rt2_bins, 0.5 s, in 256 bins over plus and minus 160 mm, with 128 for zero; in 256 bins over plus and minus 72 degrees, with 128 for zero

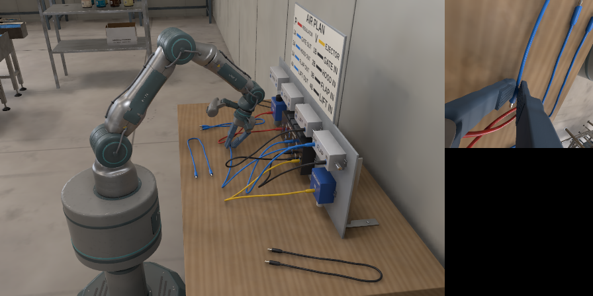R 446 245 831, -38 -3 -92, -92 -7 38, 8. Base. Camera 414 -1222 1663, 0 87 -50, 100 -1 -1

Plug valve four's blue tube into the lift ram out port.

0 128 128 134 128 128 128 239 128 128 128
